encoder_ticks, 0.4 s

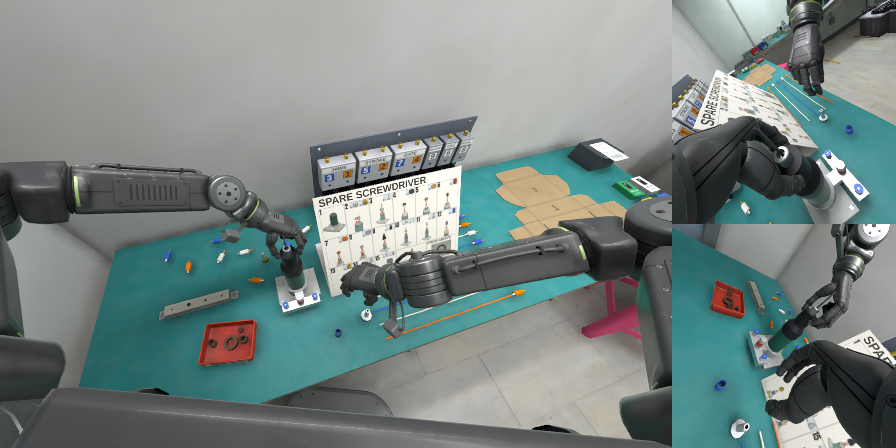R joints 84 40 -118 133 31 -45 57, 342 -27 166, 0 0 -100, 50 87 0, 31, tips 13 18 105, 20 61 105, 5 61 105, -8 34 56, -18 33 50. L joints 96 53 -123 108 118 -35 -35, 427 143 190, -22 -3 -98, -31 95 4, 31, tips 15 -17 104, 21 -61 106, 5 -61 105, -8 -34 49, -18 -34 44. Torso joints 785. Base. Head 4 52. Camera 127 6 698, 61 5 -79, 8 -100 0
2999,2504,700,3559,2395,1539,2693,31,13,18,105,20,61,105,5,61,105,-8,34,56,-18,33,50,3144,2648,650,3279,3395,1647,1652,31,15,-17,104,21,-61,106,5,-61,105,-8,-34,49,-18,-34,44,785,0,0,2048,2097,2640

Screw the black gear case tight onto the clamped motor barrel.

2993,2503,699,3554,2390,1541,2694,31,13,18,105,20,61,105,5,61,105,-8,34,56,-18,33,50,3063,2433,754,3024,3520,1167,1007,16,11,-27,101,19,-50,104,5,-55,103,-9,-35,47,-18,-34,44,788,0,0,2048,2098,2640
